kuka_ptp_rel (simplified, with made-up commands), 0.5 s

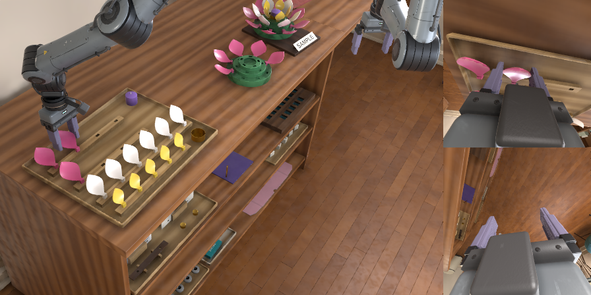R joints -26 -5 10 119 4 -92 -15, 273 -297 176, 0 0 -100, 0 -100 0, 94. L joints -26 38 37 45 -59 -33 59, 58 662 38, -6 -7 -100, 76 -65 0, 56. Torso joints 674. Base. Camera -1085 437 1071, 71 -14 -69, -14 -99 6

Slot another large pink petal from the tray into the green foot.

R: PTP_REL {A1 0.06, A2 0.01, A3 0.05, A4 0.01, A5 -0.01, A6 -0.05, A7 -0.04}
L: PTP_REL {A1 -6.71, A2 -11.56, A3 8.50, A4 29.16, A5 -11.53, A6 -11.87, A7 29.24}
L: GRIP(47.2)
